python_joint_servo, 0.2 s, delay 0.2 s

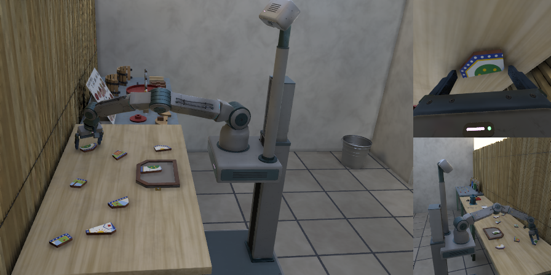R joints -14 72 -48 55 33 51 42, 782 -133 22, 19 -33 -92, 87 50 0, 107. Torso joints 528. Base. Camera 467 1766 895, -14 -91 -40, -99 12 6
arm.servo_j([-0.251, 1.263, -0.836, 0.966, 0.584, 0.897, 0.729])
arm.gripper.move(0.107)
torso.move(0.528)
base.move(0.000, 0.000, 0.000)

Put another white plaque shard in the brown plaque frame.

arm.servo_j([-0.257, 1.265, -0.841, 0.968, 0.580, 0.893, 0.733])
arm.gripper.move(0.076)
